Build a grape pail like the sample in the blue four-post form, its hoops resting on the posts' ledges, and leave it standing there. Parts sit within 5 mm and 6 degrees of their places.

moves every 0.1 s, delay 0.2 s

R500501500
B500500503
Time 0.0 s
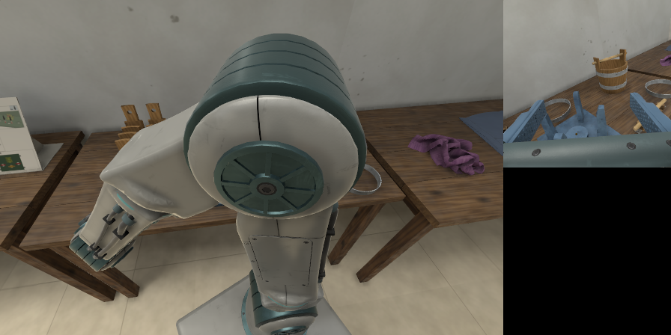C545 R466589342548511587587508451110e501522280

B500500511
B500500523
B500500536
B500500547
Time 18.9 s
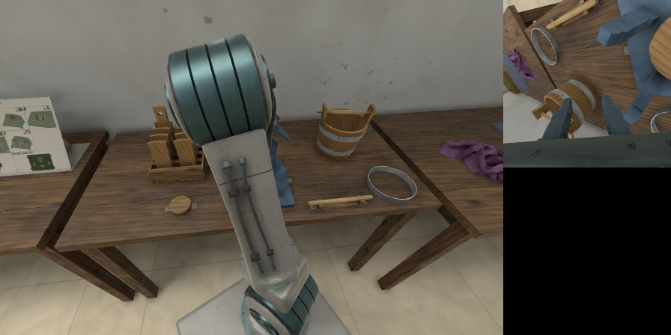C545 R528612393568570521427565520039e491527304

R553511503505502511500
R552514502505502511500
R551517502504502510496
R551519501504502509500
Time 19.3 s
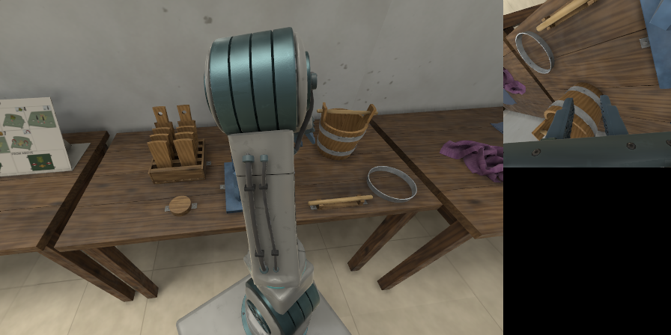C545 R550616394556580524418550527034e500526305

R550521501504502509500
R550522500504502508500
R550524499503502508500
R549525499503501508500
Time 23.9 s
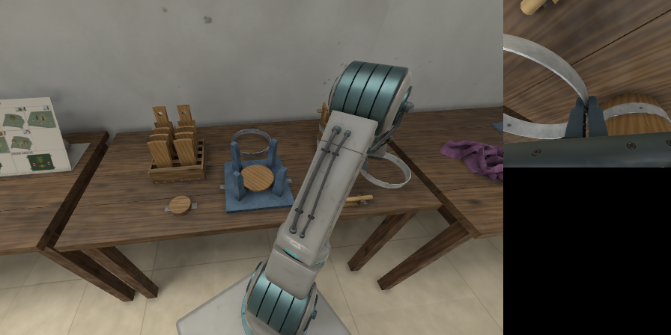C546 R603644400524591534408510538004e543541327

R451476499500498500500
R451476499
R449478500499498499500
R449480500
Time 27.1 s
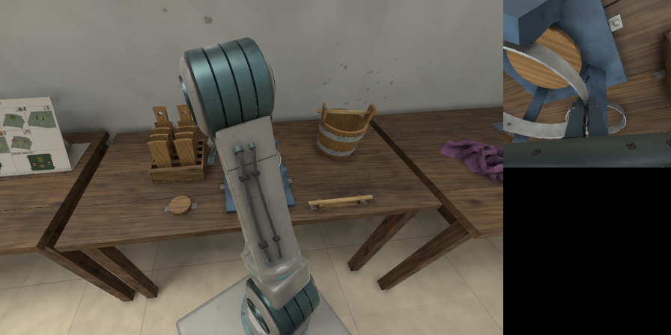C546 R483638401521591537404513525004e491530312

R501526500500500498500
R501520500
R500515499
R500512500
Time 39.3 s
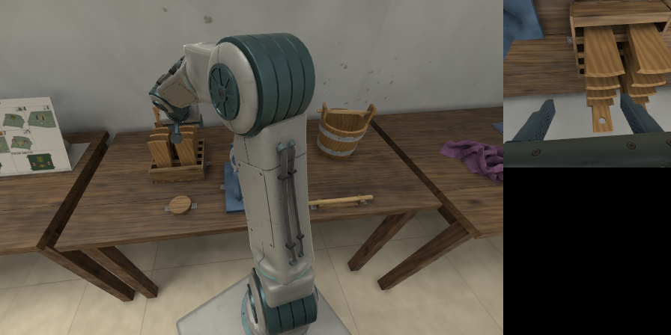C545 R441608407491581559401500486085e500527309

R492521506
R499513503
R500505502
hold
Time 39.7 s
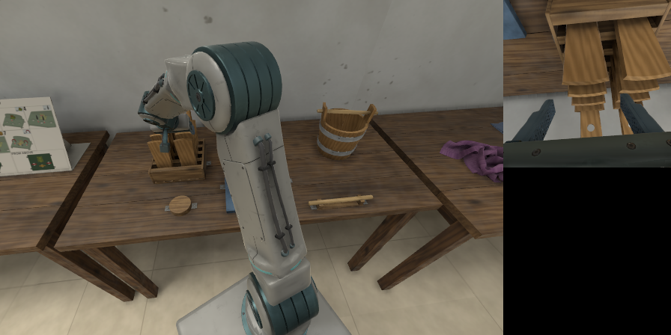C546 R434616410493578562401501489085e492531315

hold
R500509502e501503506
R500517505
R500522507
R499522506500500500500
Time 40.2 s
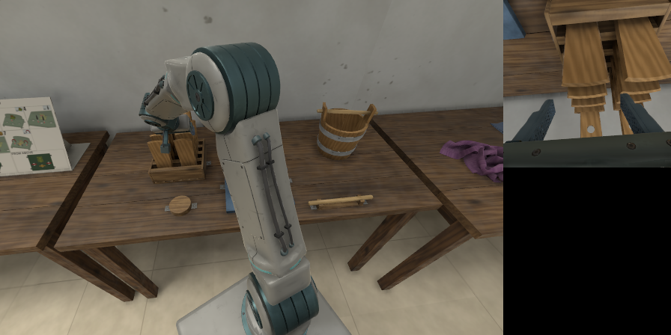C545 R433617411493578563401500488085e492531317

R500520505500501500500
R500517505
R499510503
hold
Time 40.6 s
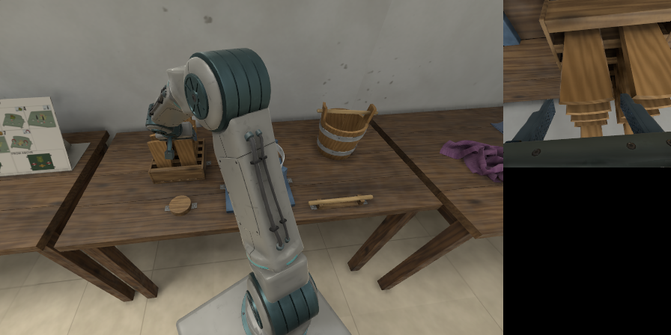C546 R433626413493578562401500489085e489534321

hold
R501501500500500500491
hold
hold
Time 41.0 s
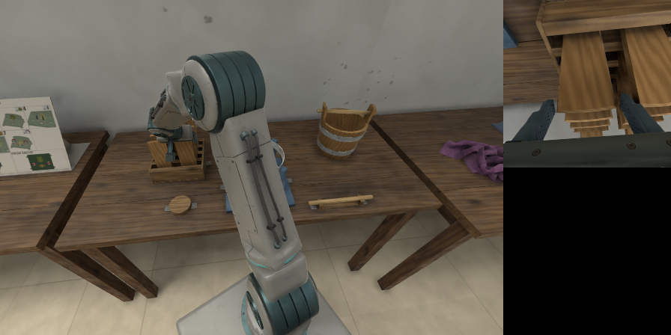C545 R433628414494578562401501489085e488535323

hold
R500501500500500500484
hold
hold
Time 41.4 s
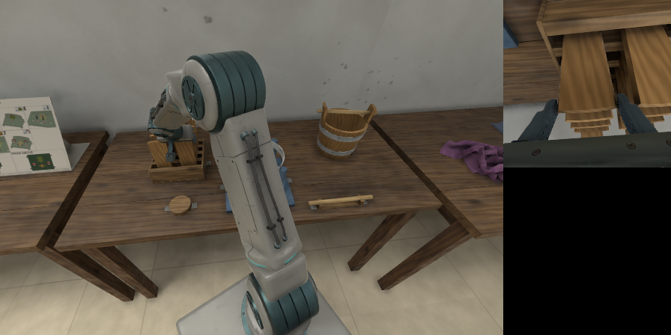C546 R433628414494578562401501489074e488535323

hold
R500490501
R500478501
R500465502
R501460502
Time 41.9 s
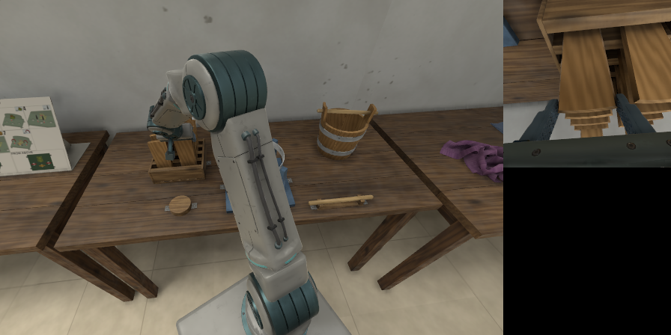C546 R433625414494578562401501489074e489535322

R505456502500501500500
R510456501500502500500
R520457501500504500500
R529460501500506500500
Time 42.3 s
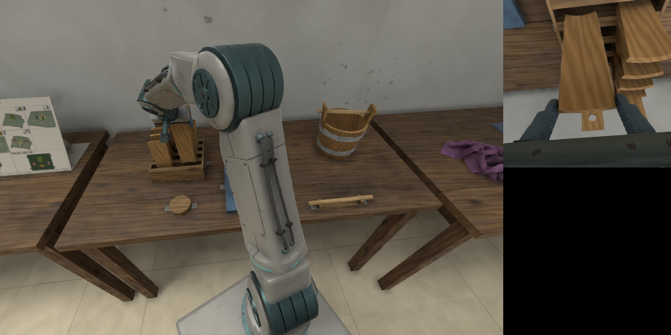C546 R435608415494578562400500490074e493532318

R535460500500507500500
R536461499500508500500
R539464500500509500500
R543469501500511500500
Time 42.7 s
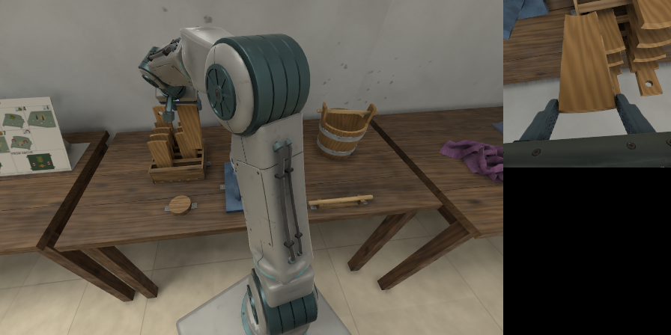C546 R447591415499578562400500499074e499527310

R549477501500513500500
R552485501500515500500
R554494501500516500500
R555499501501517499500
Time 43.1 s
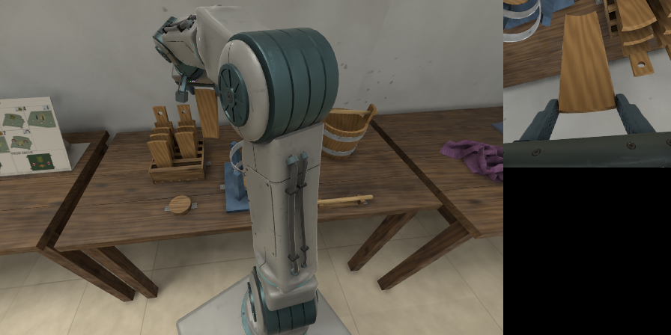C546 R465579415509578562401500515074e504525303

R556503501500517499500
R556504500500516500500
R555504501500515500500
R554505500500514500500
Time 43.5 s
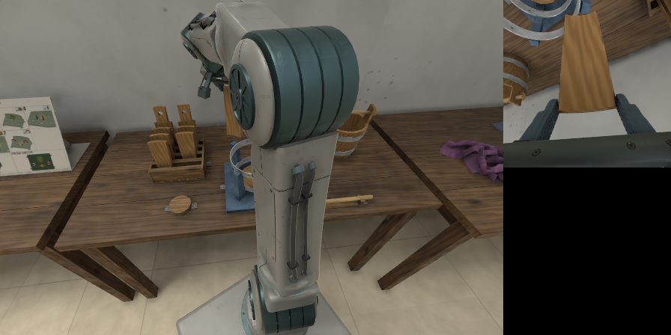C545 R489578415524578558408500538074e506524299

R552506501500513500500
R549506500500512500500
R538505500500510499500
R525504500500507499500
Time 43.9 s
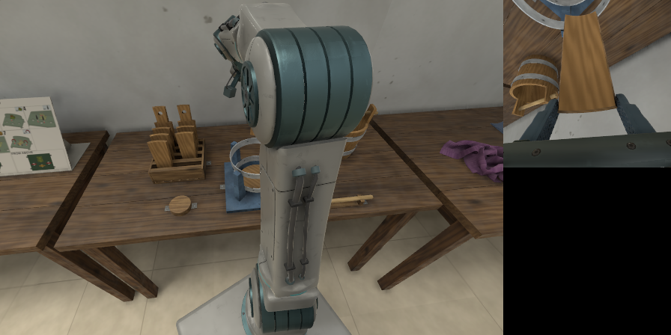C546 R511580415535578552417500556074e509523298

R512502500
hold
hold
R500501500
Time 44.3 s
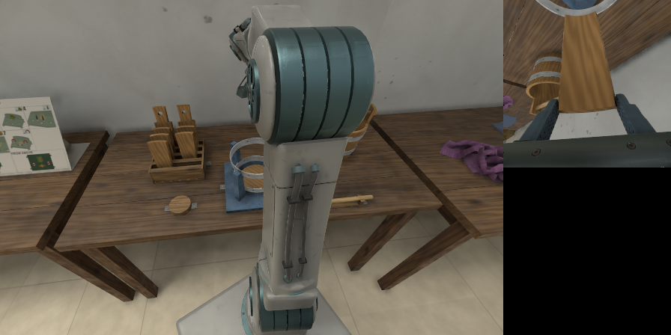C546 R520581415540578549422501562074e510523299

R500503500
R500514500
R499526499
R499538499501500500500
R499544498
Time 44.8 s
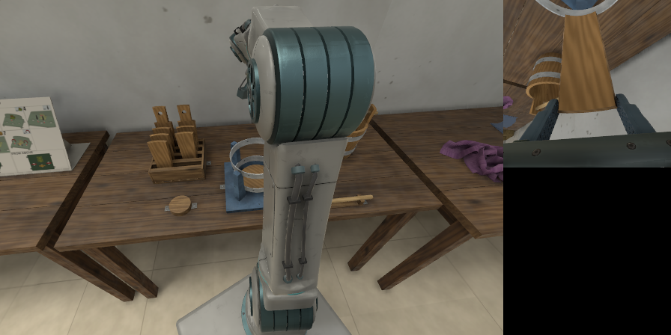C545 R520583415539578549422501562074e510523299

R499547498501501500500e502503512
R499547499501501499500
R499542499
R498536498
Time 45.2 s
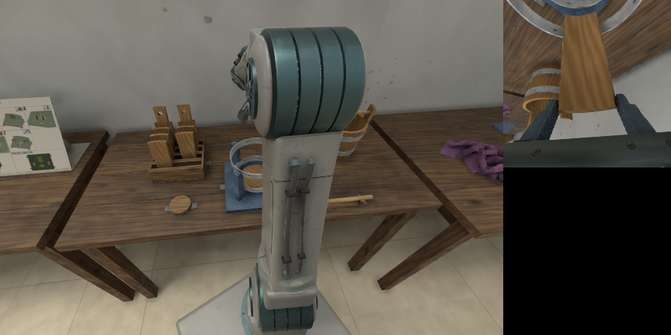C545 R520600414540577550422500563074e510524303

R499531498
R500528499
R500523499
R499519499
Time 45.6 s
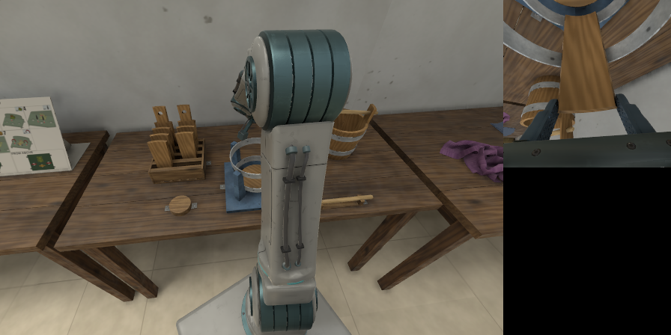C545 R520615414541576550422500563074e509526309

R499517499
R499515499
R500509499
hold
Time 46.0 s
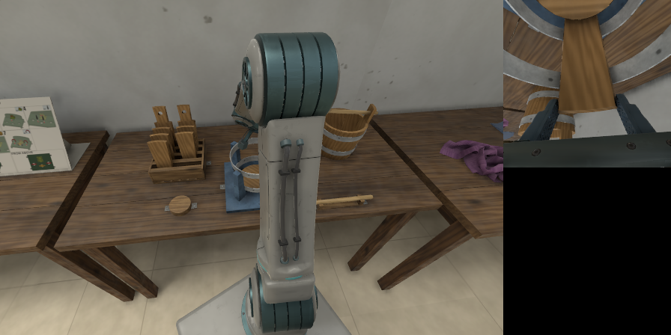C546 R519624413541576550422500563074e508528313

hold
R500501500500500500510
hold
hold
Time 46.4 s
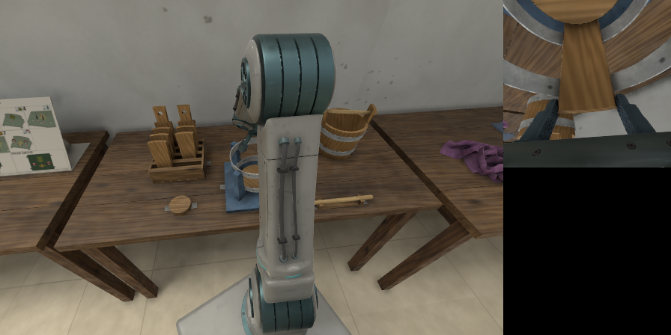C546 R519626413541576550422500563074e508528314

hold
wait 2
R500490500
R500479500
R499474500
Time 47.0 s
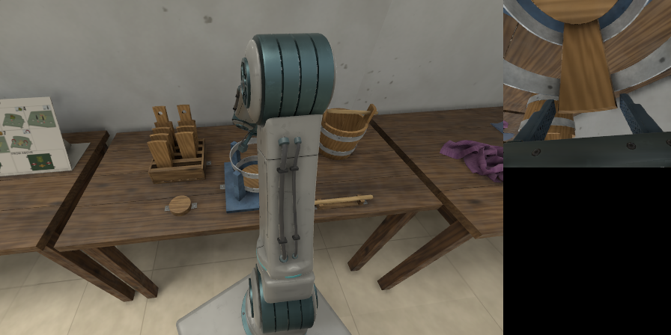C546 R519626413541576550422500563084e508528314

R495476500500499500500
R482482499500496500500
R468488497500493500500
R456494496500491500500
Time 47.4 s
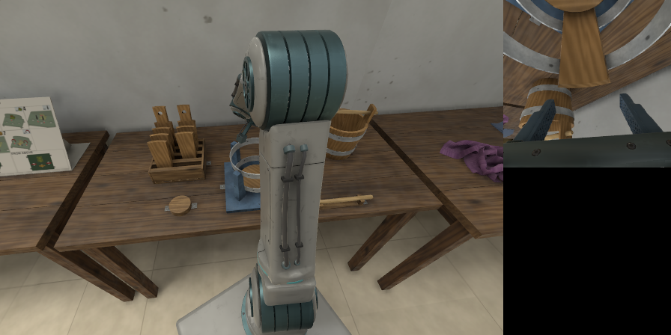C546 R518615413540576551421500562084e509526309

R448497496499489500500
R445497496499488500500
R444497495500488501500
R444497495500489501500
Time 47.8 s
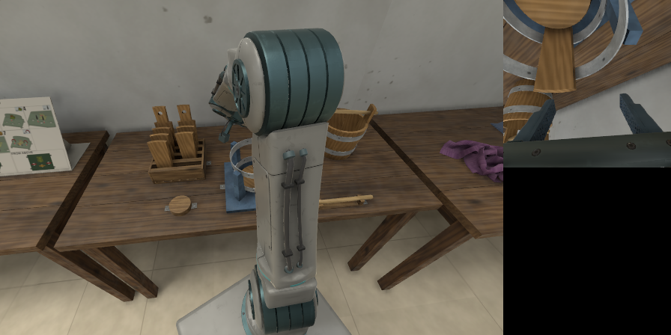C546 R499612412533577555414500550084e506525306

R444497495500489500500
R444498496499488500500
R445498495499488500500
R445497495500488500500e492504509
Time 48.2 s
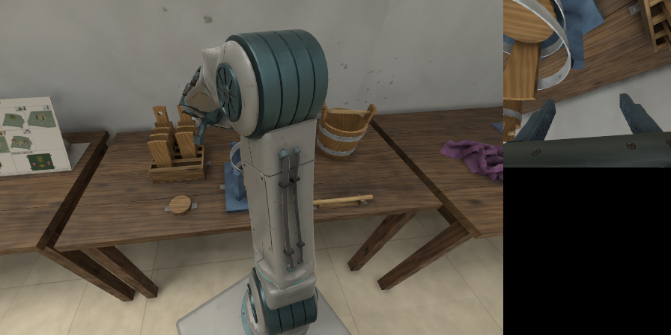C546 R475610410523577560406500535084e502526306

R445497495500488500503
R445497495500488500500
R444497495500488501500
R444497494500488501500
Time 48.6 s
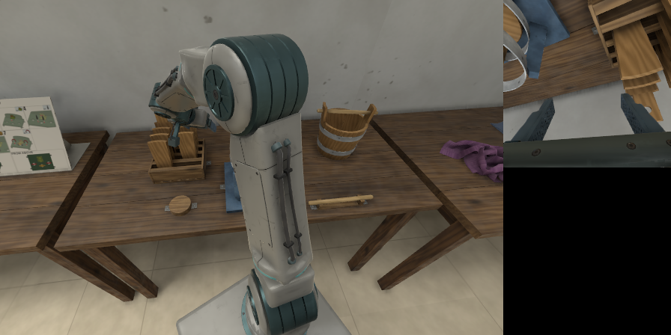C546 R452609408512577562402501519087e498527310

R445498495499489500500
R445498495499489500500
R446501496500489500500
R455509499500490500500
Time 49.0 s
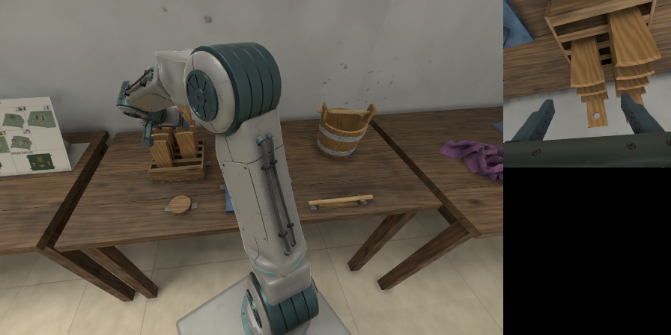C545 R428607406502578563400501503087e492531315

R465519502500492500500
R479523505
R490521505500498501500
R498513504
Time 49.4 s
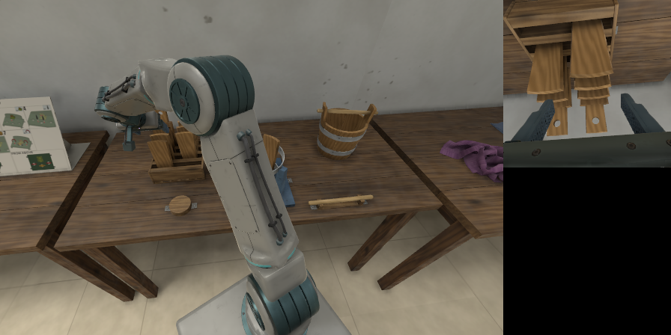C546 R411612406494578562401501490087e484536322

hold
R501501500
hold
R501502500
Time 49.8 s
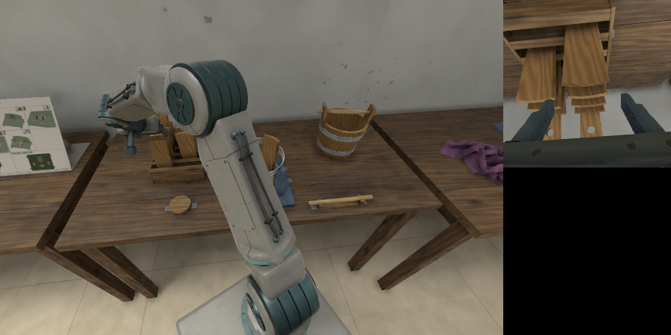C546 R410616408493578562401500489087e481538324

R500509503e500503505
R500516505e497505508
R500522507501500500500e495507509
R499522506
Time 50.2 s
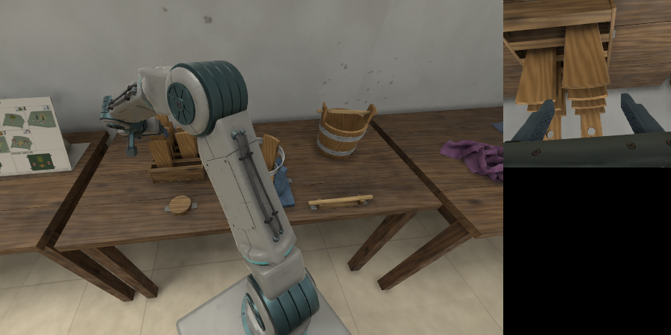C545 R410618408493578562401500489087e481539325

R499520505
R500516505
R500510503
R500505501
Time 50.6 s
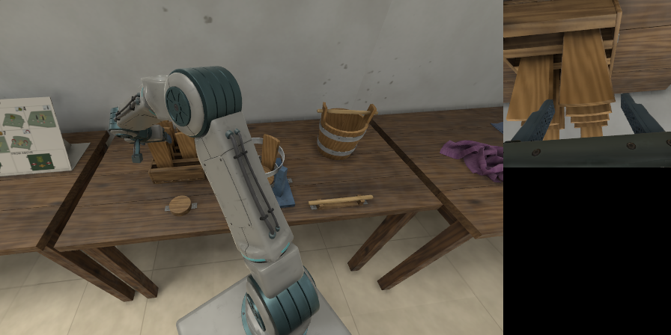C546 R410627411493577563401500489087e479542328

hold
hold
R500501500500500500489
hold
hold
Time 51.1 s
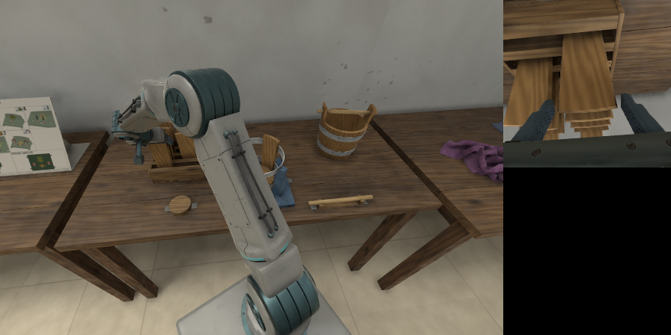C546 R409628411493577563401500489087e478543329

hold
R501501500500500500484
hold
hold
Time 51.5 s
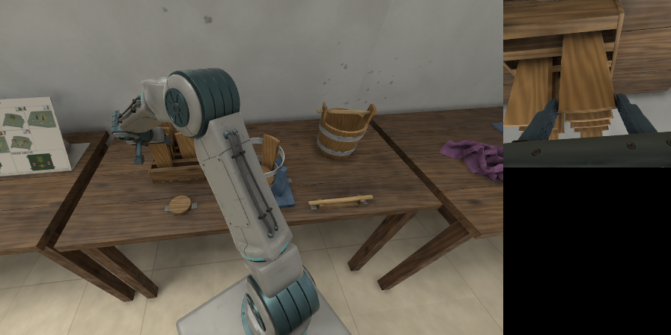C546 R409628411493577563401500489074e478543329

hold
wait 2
R504489501
R509477502
R515465503
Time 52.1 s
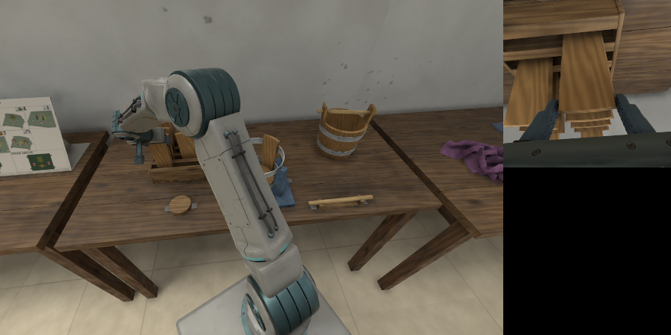C546 R410628411493578563401500489074e478543329

R518460504
R521458504500498500500
R525459503500495500500
R532462502500490500500
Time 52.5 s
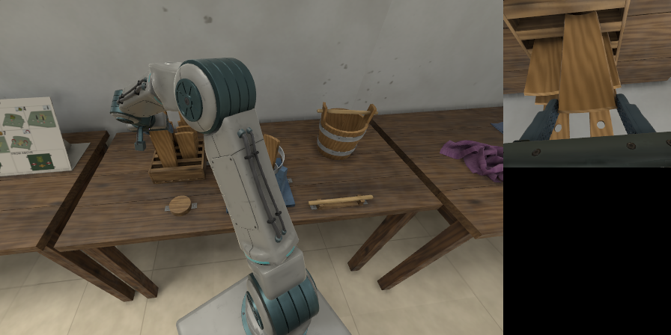C546 R416613413493578563401500488074e485538325

R539465500500486500500
R543466499500483500500
R543467498500483500500e539486476
R542468498500483500500
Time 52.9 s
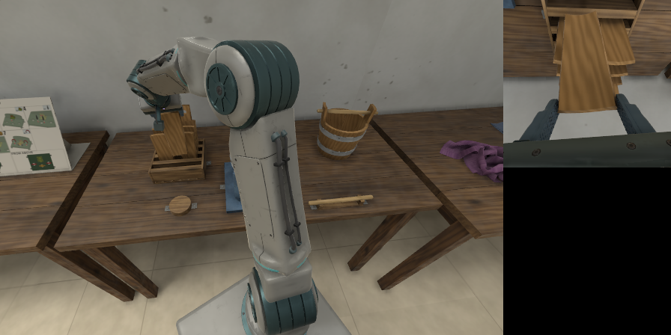C546 R430597413483577561404500473074e498530317

R543469499500482500500
R545471498500481500500
R547477498500481499500
R548487499500481500500
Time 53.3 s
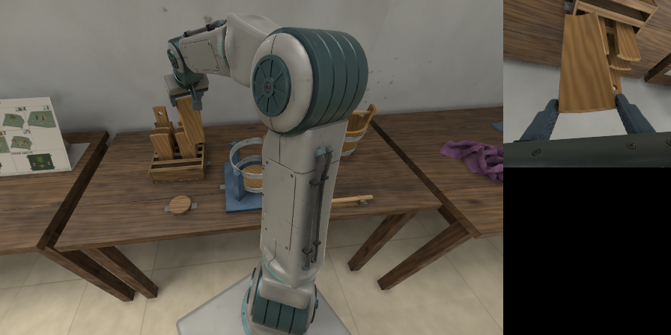C545 R448583412468577555414500450074e512525307

R549497499500481500500e527502497
R551504500500484500500
R550508500499488500500
R539508499499492500500
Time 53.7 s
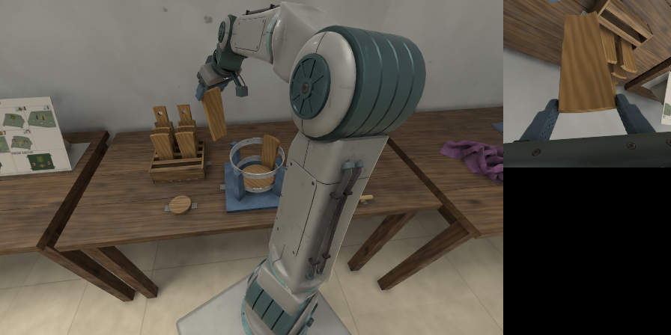C546 R469578411455577545430501429074e522524301

R527507500500496500500
R514504500500498500500
R505502499
hold
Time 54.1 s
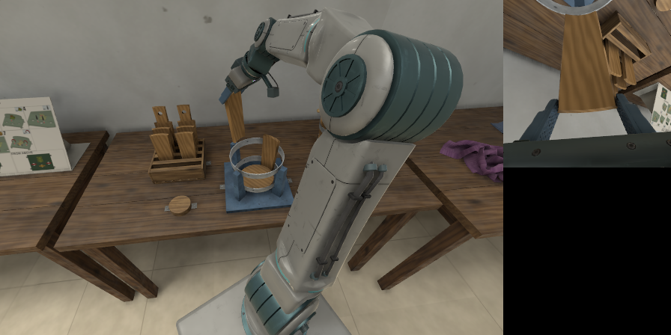C546 R484580411450577540437500422074e530526301

hold
R500514500
R501527500
R501539500
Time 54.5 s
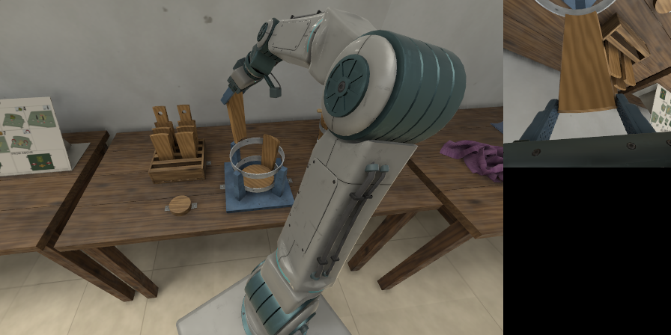C545 R484581411450577540438500422074e531526301

R501544499501500500500
R501547498501501501500
R502546498
R502541499
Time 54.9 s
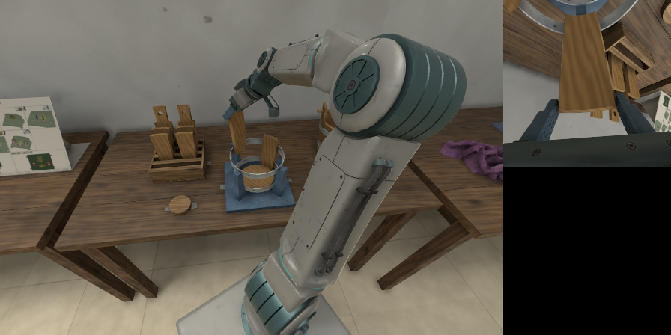C546 R484597410450577540438501422074e535528304

R501536499
R501531499501500500500
R501527499
R501523499500500500500
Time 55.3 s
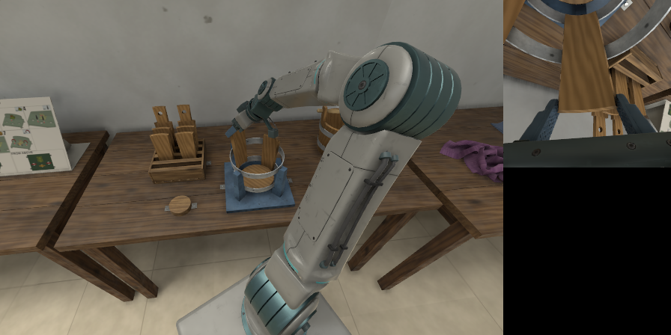C546 R485614410450576541437500422074e540531310

R501519499
R501517499
R500514499
R500509500
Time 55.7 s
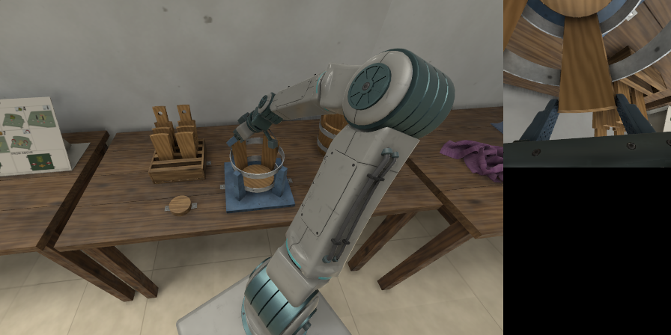C546 R485623410450576541437500422074e544534315

hold
hold
R500501500499500500510
hold
hold
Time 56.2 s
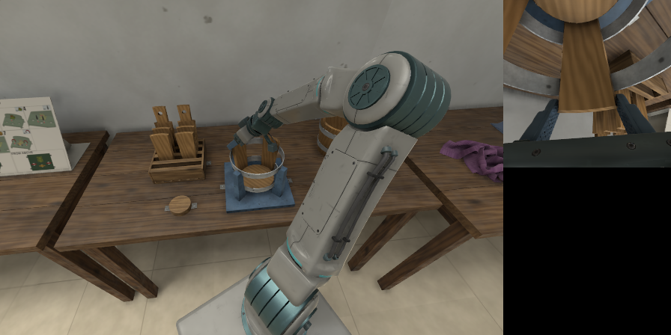C546 R485626410450576541437500422074e545536317

hold
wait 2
R500490500
R500480500
R499474500
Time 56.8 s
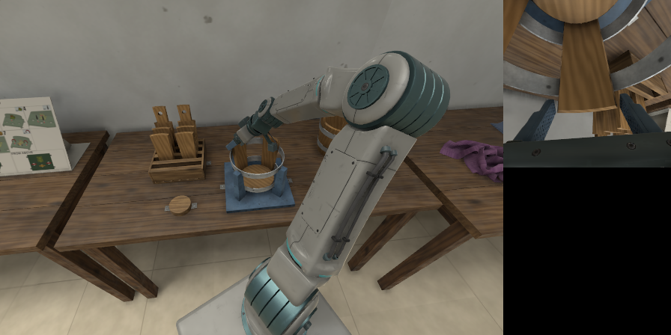C546 R485626410450576540437500422084e545536317

R496476501500501500500
R485481505500503500500
R473487509500506500500
R461491513500509500500
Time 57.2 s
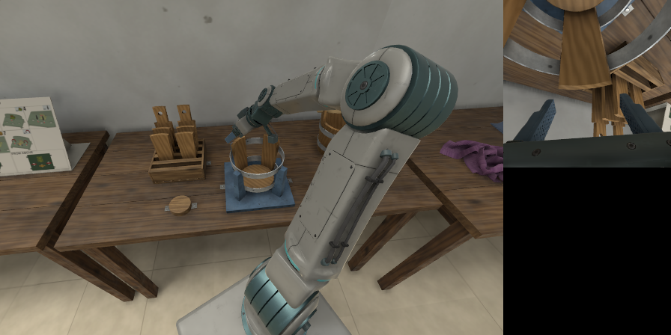C546 R484616410450576541437500423084e541532312

R455493516500512499503
R452494516500514499500e458497510
R452495516500516500500e461499511
R457495515500518500500e460501509
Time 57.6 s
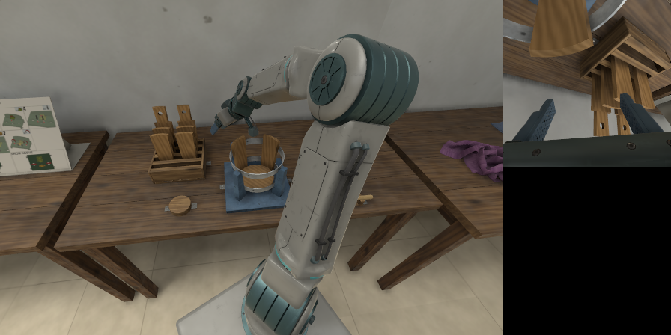C545 R470611415456577546428500431087e527529314

R460495514500518500500e458502507
R464495513500518500500e458504505
R468496513500519500500e459505505
R469497512500519499500
